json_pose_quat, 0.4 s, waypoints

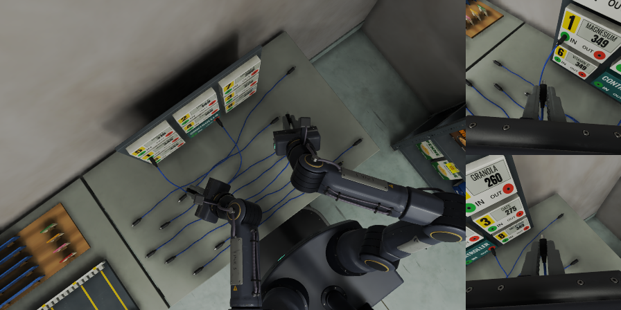R 526 -179 289, 62 -35 -71, -49 -87 0, 11. L 533 153 208, 60 37 -71, 53 -85 0, 10. Base. Camera 435 59 1260, 11 -6 -99, -60 -80 -2
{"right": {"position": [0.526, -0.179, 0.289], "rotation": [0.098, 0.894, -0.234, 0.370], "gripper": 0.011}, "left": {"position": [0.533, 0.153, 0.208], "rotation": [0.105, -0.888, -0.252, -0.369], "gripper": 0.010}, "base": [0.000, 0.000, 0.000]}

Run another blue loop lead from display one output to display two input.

{"right": {"position": [0.550, -0.121, 0.288], "rotation": [0.045, 0.919, -0.103, 0.379], "gripper": 0.000}, "left": {"position": [0.566, 0.124, 0.206], "rotation": [0.044, -0.916, -0.113, -0.382], "gripper": 0.000}}
